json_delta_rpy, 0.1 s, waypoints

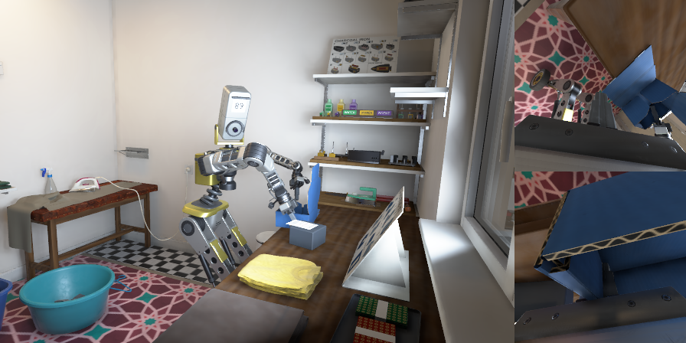R 447 -72 25, 52 3 -85, -5 100 1, 9. L 320 356 46, 18 -53 -83, 58 -62 53, 0. Base. Camera 834 -1524 507, -38 91 -16, 92 39 3

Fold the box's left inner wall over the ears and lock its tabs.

{"right": {"position": {"x": 0.6, "y": -0.7, "z": -3.3}, "rotation": {"roll": 0.1, "pitch": -0.7, "yaw": -0.5}, "grip": 0.00}, "left": {"position": {"x": 10.4, "y": -3.6, "z": -26.2}, "rotation": {"roll": 0.1, "pitch": 0.1, "yaw": 0.0}}}
